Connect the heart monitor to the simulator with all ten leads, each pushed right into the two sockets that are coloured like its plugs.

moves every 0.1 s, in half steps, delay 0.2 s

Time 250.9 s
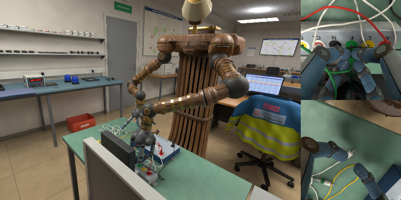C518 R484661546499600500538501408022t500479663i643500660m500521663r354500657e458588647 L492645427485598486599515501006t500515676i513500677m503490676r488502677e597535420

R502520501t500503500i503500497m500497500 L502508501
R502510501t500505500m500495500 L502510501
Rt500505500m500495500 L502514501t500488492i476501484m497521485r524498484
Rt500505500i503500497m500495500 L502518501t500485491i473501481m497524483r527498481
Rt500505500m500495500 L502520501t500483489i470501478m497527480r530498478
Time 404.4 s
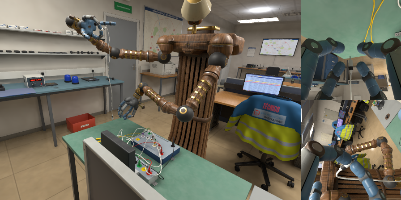C518 R422475515586519453507588548004t500489663i616500676m500512663r384500677e421510619 L450629536446581479579541454041t500531679i531500679m500469679r469500679e560594479

hold
hold
hold
hold
hold
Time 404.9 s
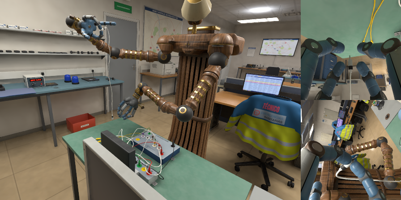C518 R422475515586519453507588548004t500489663i616500676m500512663r384500677e421510619 L450629536445581479579541454041t500531679i531500679m500469679r469500679e560594479

hold
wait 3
L480498491505500498500
L455496482509500496500
L444496477507500495500
L444498477t500497500i497500500m500503500r503500500
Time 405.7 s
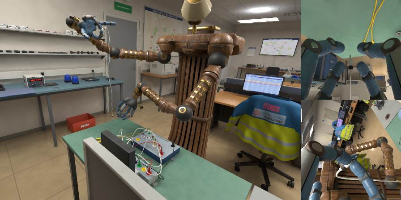C518 R422475515586519453507588548004t500489663i616500676m500512663r384500677e421510619 L445628534446582481579542456041t500531679i531500679m500469679r469500679e558593479

L451498480t500495500i495500500m500505500r505500500
L466496486502500501500t500495500i495500500m500505500r505500500
L483496493t500495500i494500500m500506500r506500500
Lt500495500i494500500m500506500r506500500
Lt500495500i494500500m500506500r506500500
